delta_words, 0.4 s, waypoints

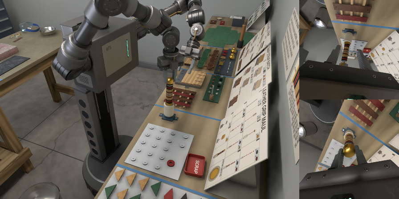R 81 558 901, 0 100 0, 93 0 37, 33. L 169 586 1038, -35 77 -54, 84 0 -54, 50. Base. Camera 787, -2 60 80, 100 3 0

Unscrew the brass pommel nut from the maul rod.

R up 1 away 1 ccw 1 open 15 L left 1 tipaway 0 B500500500
